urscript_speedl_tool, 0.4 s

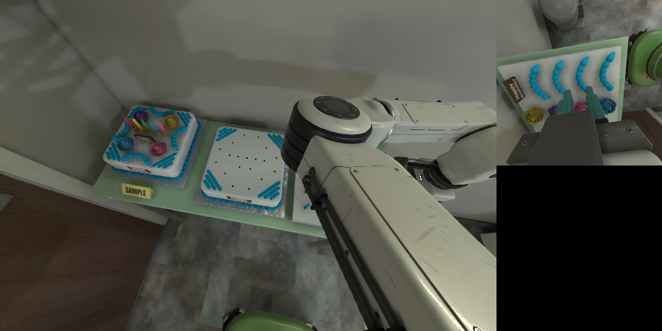R 425 490 152, -1 100 0, -15 0 -99, 28. Base. Head 10 64. Camera 578, 0 90 44, 100 0 0

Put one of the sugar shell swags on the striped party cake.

speedl(in_tool([0.006, -0.004, 0.036, -0.01, 0.00, 0.03]), a=5)
rq_move(180)
set_base([0.000, 0.000, 0.000])
set_head([0.00, 0.00])
